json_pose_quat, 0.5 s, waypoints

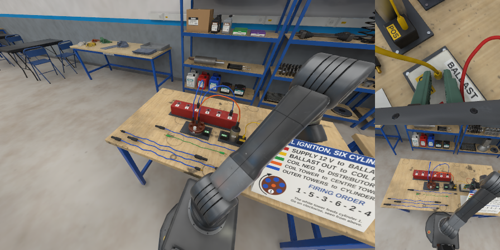R 513 -236 64, 31 50 -81, 86 -50 2, 19. Base. Head 22 44. Camera -92 28 658, 67 26 -70, 37 -93 0
{"arm": {"position": [0.513, -0.236, 0.064], "rotation": [0.145, -0.823, -0.478, -0.270], "gripper": 0.019}, "base": [0.000, 0.000, 0.000], "head": [0.377, 0.772]}

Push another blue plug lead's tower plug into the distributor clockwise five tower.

{"arm": {"position": [0.493, -0.241, 0.147], "rotation": [0.087, -0.826, -0.537, -0.150]}}
